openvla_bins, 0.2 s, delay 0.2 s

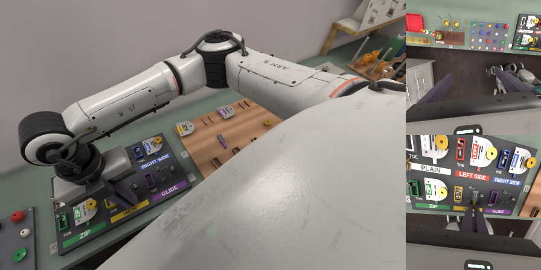R -178 161 479, 15 60 78, 86 -47 19, 7. L -505 240 74, 0 61 79, 74 -53 41, 128. Base. Head -42 52. Camera 510, 0 -61 -79

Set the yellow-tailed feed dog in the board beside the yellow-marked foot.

128 131 130 128 128 128 9 128 128 128 128 128 128 255 128 128 128 128 128
